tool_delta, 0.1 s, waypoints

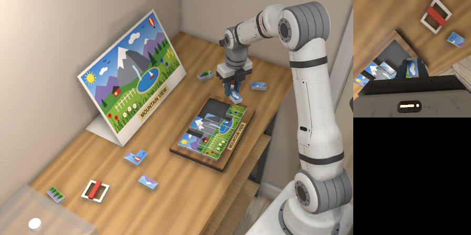R 189 1054 1123, 0 100 0, 89 0 46, 27. Base. Camera 1136, 0 73 69, 100 0 0

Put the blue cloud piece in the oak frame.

R501455500501500550495 B501500500
